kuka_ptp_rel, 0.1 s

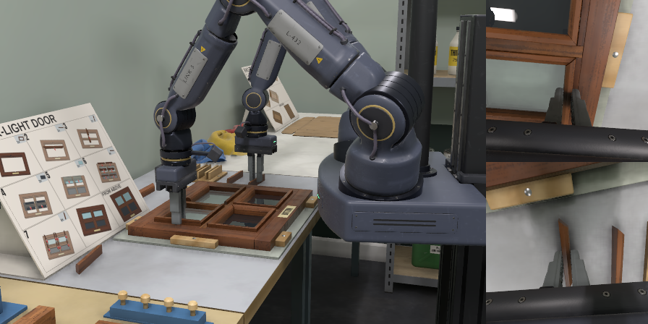R joints 21 34 -13 118 -30 20 104, 349 -370 23, 0 0 -100, 95 -31 0, 11. L joints -25 56 -14 95 -12 36 15, 480 67 42, 0 0 -100, 21 98 -1, 11. Torso joints 570. Base. Camera 200 1331 460, 11 -97 -22, -99 -11 -1

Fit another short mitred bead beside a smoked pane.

R: GRIP(0.0)
L: PTP_REL {A1 0.06, A2 0.11, A3 -0.03, A4 -0.06, A5 -0.03, A6 -0.10, A7 -0.04}
L: GRIP(25.8)
